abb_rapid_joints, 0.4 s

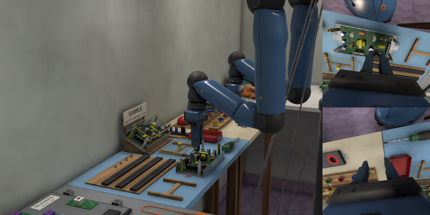R joints 17 -6 120 0 -114 -23, 370 -305 119, 0 0 -100, -9 100 0, 45. L joints -18 -11 121 0 -110 23, 342 133 102, 0 1 -100, -9 100 1, 20. Torso joints 750. Base. Camera -392 1637 650, 49 -84 -24, -86 -50 -1
T_ROB_R: MoveAbsJ [17.3,-6.1,119.8,0.2,-113.7,-22.5], vmax, fine, tool0;
T_ROB_R: g_MoveTo 45.3;
T_ROB_L: MoveAbsJ [-17.9,-11.4,121.4,-0.5,-110.3,22.8], vmax, fine, tool0;
T_ROB_L: g_MoveTo 20.5;
Set_torso [749.7];
Set_base [0.0,0.0,0.0];

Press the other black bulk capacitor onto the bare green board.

T_ROB_L: MoveAbsJ [-23.6,-15.1,117.6,0.0,-102.8,28.6], vmax, fine, tool0;
T_ROB_L: g_MoveTo 0.5;
Set_base [0.0,0.1,0.0];
